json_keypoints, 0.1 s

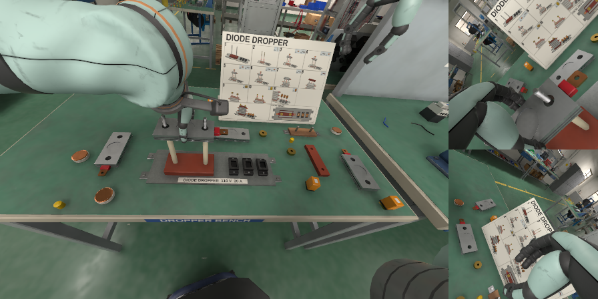R 469 -370 321, 0 0 -100, 98 21 0, 32, tips 13 17 105, 20 62 105, 5 62 105. L 502 -41 158, 0 1 -100, -97 24 0, 52, tips 11 -8 105, 20 -72 105, 6 -73 105. Base. Camera 237 -29 394, 60 -25 -76, -29 -95 9
{"right": {"points": [468.9, -369.9, 441.2, 443.2, -375.3, 321.3, 494.3, -364.4, 321.2], "thumb": [12.8, 16.9, 104.5], "index": [20.0, 61.5, 105.2], "middle": [5.0, 61.8, 105.1]}, "left": {"points": [501.5, -42.4, 278.4, 467.2, -32.6, 158.3, 536.9, -49.9, 158.4], "thumb": [11.0, -8.0, 104.5], "index": [20.1, -72.2, 105.1], "middle": [5.5, -72.7, 105.1]}, "base": [0.0, 0.0, 0.000]}

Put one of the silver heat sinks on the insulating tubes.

{"right": {"points": [468.4, -369.8, 441.4, 442.7, -375.3, 321.4, 494.1, -364.3, 321.4], "thumb": [12.9, 16.1, 104.4]}, "left": {"points": [501.1, -42.6, 260.7, 473.8, -34.5, 140.6, 529.4, -48.3, 140.7], "thumb": [13.2, -39.9, 97.6], "index": [18.9, -57.5, 103.9], "middle": [4.6, -55.9, 101.8]}}
